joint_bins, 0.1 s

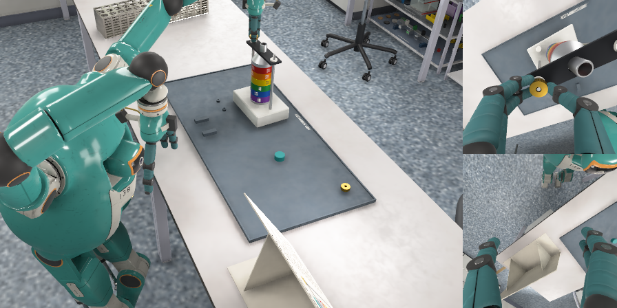R joints -12 146 63 97 -36 100 141, 319 -192 367, 0 0 -100, 1 100 0, 126, tips 0 -75 146, 12 74 147, -12 74 147. L joints 127 99 -102 63 -76 108 -93, 398 604 277, 0 0 -100, 13 -99 0, 17, tips 0 18 145, 12 -17 146, -12 -17 146. Torso joints 472. Base. Camera 630 -973 1108, -14 74 -65, 98 20 1

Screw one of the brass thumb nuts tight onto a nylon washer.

127 128 128 128 128 127 128 255 128 128 128 128 128 128 128 128 128 128 128 126 128 129 127 82 5 128 128 128 128 128 128 128 128 128 129 128 128 128
